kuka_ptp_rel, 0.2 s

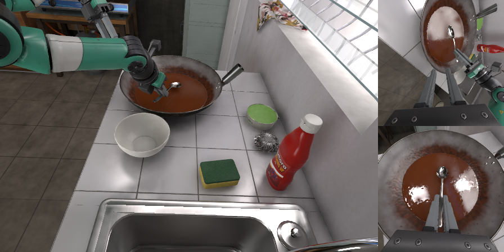R joints -29 24 53 -155 49 -45, 394 113 73, 27 52 -81, 89 -46 0, 9. L joints 42 -17 127 -141 103 25, 242 214 173, 45 -43 -79, 66 -43 61, 24. Torso joints 559. Base. Camera 416 -484 513, 9 71 -70, 100 -5 7

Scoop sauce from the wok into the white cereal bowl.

R: PTP_REL {A1 0.05, A2 0.94, A3 -4.31, A4 2.50, A5 -3.68, A6 -2.83}
R: GRIP(0.3)
